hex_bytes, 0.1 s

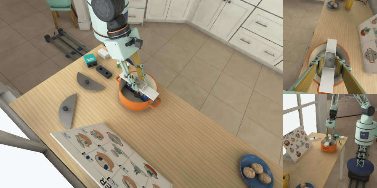R 49 550 382, 38 88 -29, -61 0 -79, 47. Base. Camera 1539, 10 86 50, 99 -12 0

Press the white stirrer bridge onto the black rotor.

7F4800816800800800C95800800800
